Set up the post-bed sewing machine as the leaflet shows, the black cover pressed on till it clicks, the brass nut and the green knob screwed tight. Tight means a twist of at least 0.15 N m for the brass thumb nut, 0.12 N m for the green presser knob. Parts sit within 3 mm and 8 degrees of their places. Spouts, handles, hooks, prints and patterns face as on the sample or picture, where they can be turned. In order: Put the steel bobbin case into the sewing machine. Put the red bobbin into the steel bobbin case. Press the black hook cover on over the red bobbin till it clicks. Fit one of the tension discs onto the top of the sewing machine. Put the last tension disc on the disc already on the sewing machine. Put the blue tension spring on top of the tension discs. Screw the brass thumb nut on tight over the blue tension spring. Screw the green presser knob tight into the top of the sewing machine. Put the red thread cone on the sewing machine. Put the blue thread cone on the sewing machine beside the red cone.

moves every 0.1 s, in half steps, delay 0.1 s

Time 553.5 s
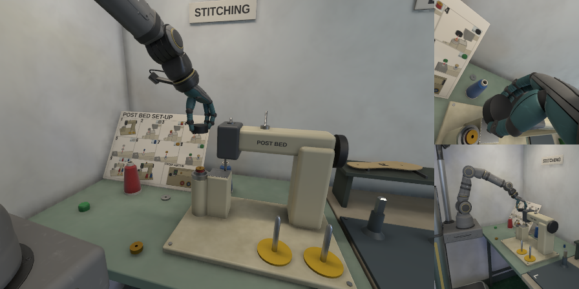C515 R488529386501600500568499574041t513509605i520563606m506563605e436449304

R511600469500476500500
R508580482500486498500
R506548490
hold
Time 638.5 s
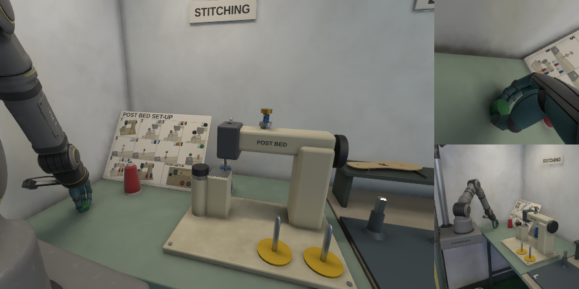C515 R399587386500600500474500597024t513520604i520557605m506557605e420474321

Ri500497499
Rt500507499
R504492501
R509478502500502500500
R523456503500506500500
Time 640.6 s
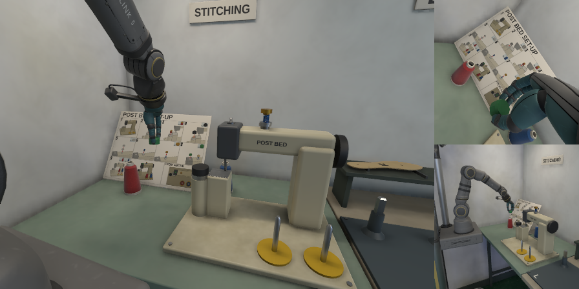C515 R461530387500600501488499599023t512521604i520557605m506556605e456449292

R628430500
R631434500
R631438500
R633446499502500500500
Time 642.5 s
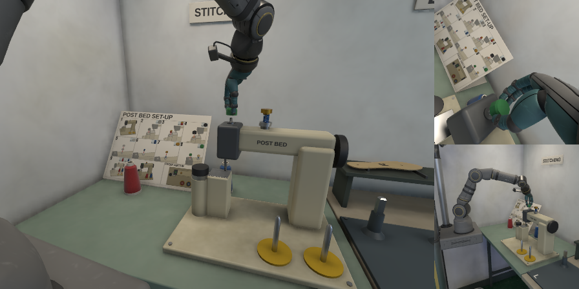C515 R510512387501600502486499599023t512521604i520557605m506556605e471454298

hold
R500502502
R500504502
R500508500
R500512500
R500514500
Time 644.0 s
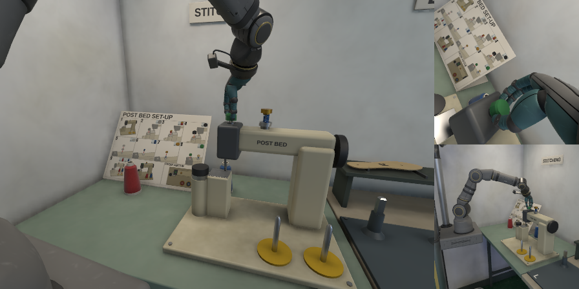C515 R510516387501600502486499599023t512521604i520557604m506556605e471454299

R500504502500544502500
R500504500500586502500
R500504500500612502500
R500502500500618502500
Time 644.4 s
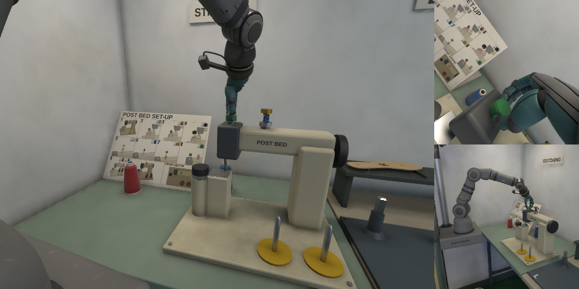C515 R510516387500600501523499597023t511521604i520557604m506556605e465452297

R500502502502600501500e447494511
R500500502502564500500
hold
hold
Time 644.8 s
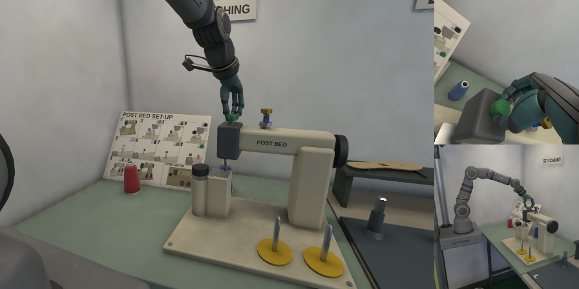C515 R510516387500600502562498578023t511521604i520557604m506557605e458451298

Rt503508499
hold
R500502502t502506499m500496499
R503502503t500503500i500499500m500499500
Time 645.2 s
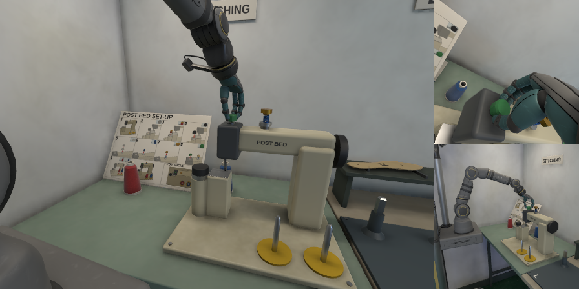C515 R510516387501600502563498578023t512521604i520557604m506557605e458451298

R503504505t499500500i500501500m500501500
R506504509498502500500t500499500
R509504510t500499499i500503500m500502500
R511504510496500501500t500499499i500503500m500503500
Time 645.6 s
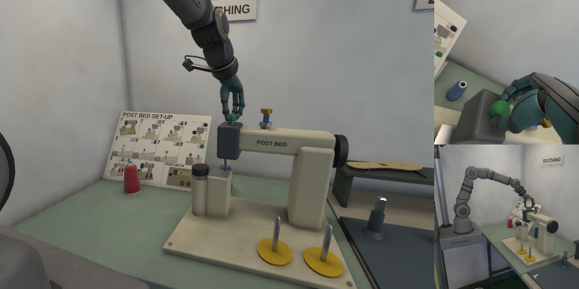C515 R510517388500600501563499577028t510517604i520558604m506558605e458451299

R511504510t501497499i500506500m500507500
R503504522498496500500t502496500i500506500m500508500
R498504535500492500500t503497501i500505501
R503504547500490500500i500503501
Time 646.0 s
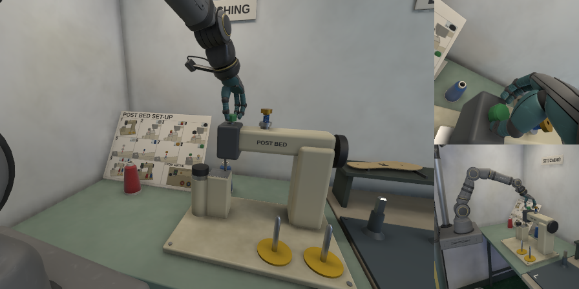C515 R510517390500600500562500578044t511508604i520564605m506565605e459452302

R516504550500488500500t503503501i500502501
R534504539500488500500t502506500i500501500
R546502520502486500500t499508500
R544502496502486500500t497507500
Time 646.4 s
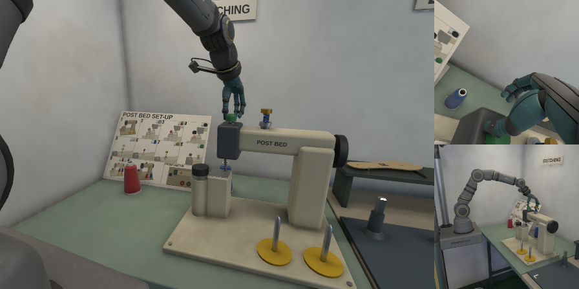C515 R513517397500600499557501582043t517511605i520566605m506566605e463456307

R534500471502486500500t495504500
R511500458500486500500t494501500
R490502451500486500500t495497500
R468502462500486500500t497494500
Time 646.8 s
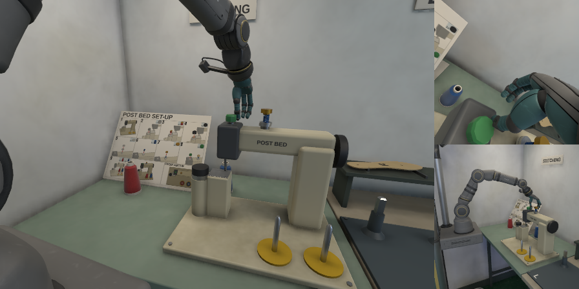C515 R517517392500600500550500587034t510519604i520566605m506566605e465454304

R456502478500486500500t500492500
R454500505500488500500t503492500
R461500526500488500500t506495501
R480500544500488500500t507499501
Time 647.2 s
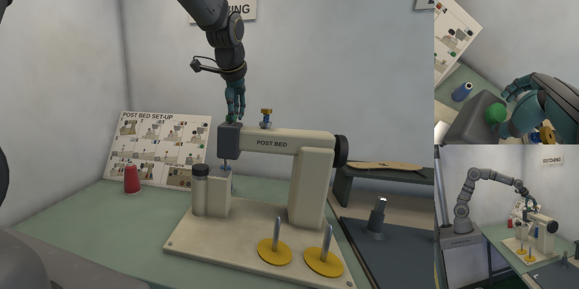C515 R510517390500600500543500590048t508506604i520566605m506566605e463453300

R500500551500486500500t507504501
R523500546500486500500t505508500
R540500532500486500500t501509500
R544500504502488500500t498508500
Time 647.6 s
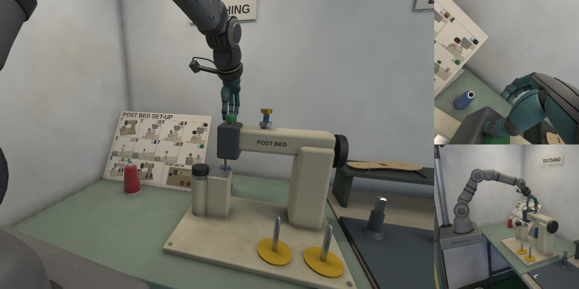C515 R511517398500600499536500593044t519510604i520566605m506566605e466456306

R537500481502488500500t495505500
R519500460502488500500t494502500
R501502451500486500500t494498500
R479502454500486500500t496494500
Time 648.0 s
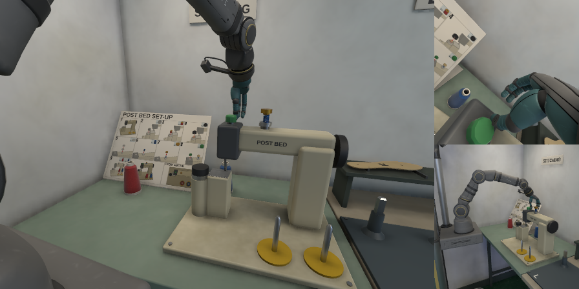C515 R516517394501600500530500595033t511521604i520566605m506566605e468455303

R461502466500486502500t499490501
R453500493500486502500t502491501
R455500517500486500500t506493501
R470500540500486500500t507498500
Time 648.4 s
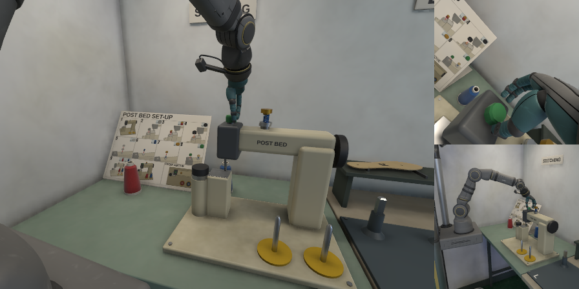C515 R509517390500600500522500598047t508507604i520566605m506566605e466453300

R490500552500488500500t507503500
R512500551500488500500t504506500
R532500538500488500500t501509500
R540500513500486500500t497509500
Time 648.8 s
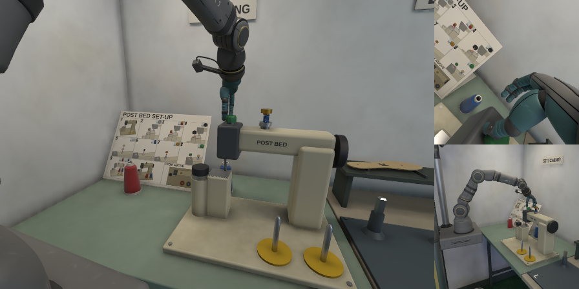C515 R508517398500600500515500599050t520504604i520566605m506566605e469457305

R543500490500486500500t494511500
R531502466500486500500t492506500
R515500451500486500500t491501500
R499490445500486500500t492495500
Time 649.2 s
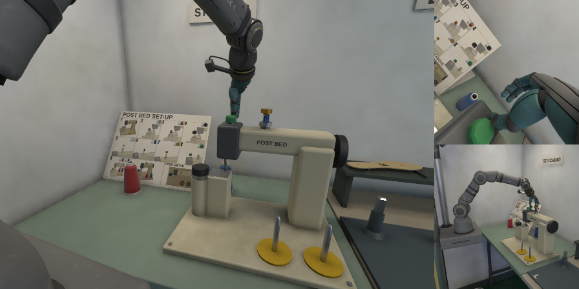C515 R514517395500600500508500600030t514524603i520566605m506566605e473457304

R489478447500486500500t495489501
R479470462500486500500t499485502
R474468477500486500500t502482502
R480478486500488500500t504485501
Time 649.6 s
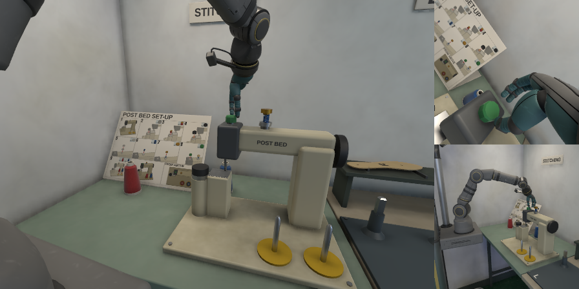C515 R511513388500600500500500600040t509513604i520566605m506566605e470454299

R491492488500488500500t503497500
R499510488500488500500t503502500
R501522494500488502500
R502530500500488502500t501503500
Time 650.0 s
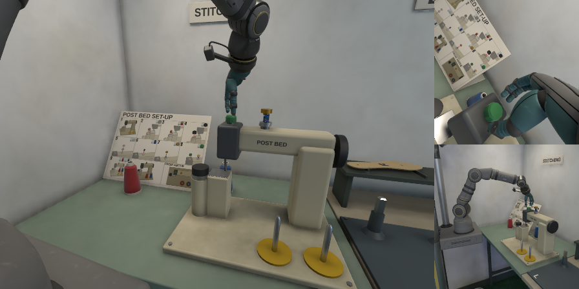C515 R510513387500600500492500600044t512510604i520566605m506566605e470454298

R502528501500488500500
R500520502500490500500
R500510500
hold
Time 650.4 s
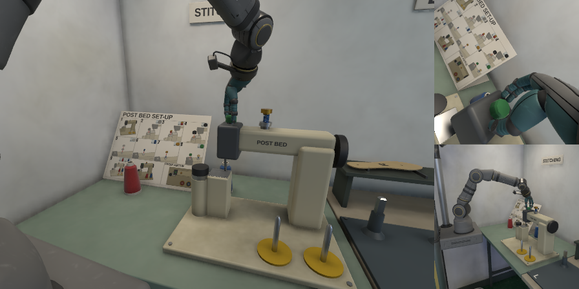C515 R510517387500600500487500599042t512512604i520566605m506566605e472455299

Rt500502500i500498500m500498500
Rt500505500i500495500m500495500
hold
Rt500505500i500495500m500495500
Rt500504500i500495500m500495500
